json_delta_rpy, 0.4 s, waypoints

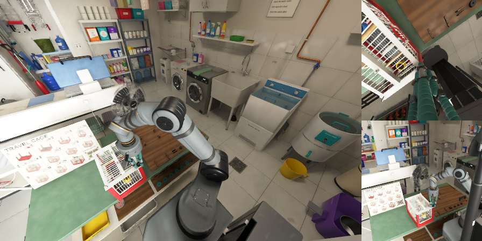R 428 86 212, 0 0 -100, 12 -99 0, 23. Base. Camera 6 116 847, 59 -47 -66, -62 -78 0

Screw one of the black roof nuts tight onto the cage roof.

{"arm": {"position": {"x": 0.0, "y": 0.2, "z": 0.9}, "rotation": {"roll": -0.1, "pitch": -0.1, "yaw": -52.0}, "grip": 0.00}, "base": {"forward": 0.0, "left": -0.1, "turn_left": 0.0}}
